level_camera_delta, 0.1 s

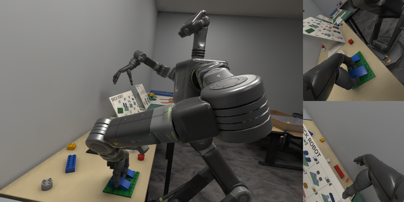R -188 70 1061, 1 100 0, -95 0 -31, 96, tips 15 -12 123, 21 106 124, 4 106 125, -13 107 122, -28 104 102. L -75 357 470, 0 100 0, -15 0 -99, 25, tips 15 -25 124, 24 -65 125, 6 -66 125, -9 -41 57, -21 -41 52. Base. Camera 390, 2 16 99, 100 -10 0

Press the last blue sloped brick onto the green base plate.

R500500500t500500500i500500500m500500500r500500500l500500500 L500499500500500500485t505462483i497520493m499517492r499499499l500499498 B500500500
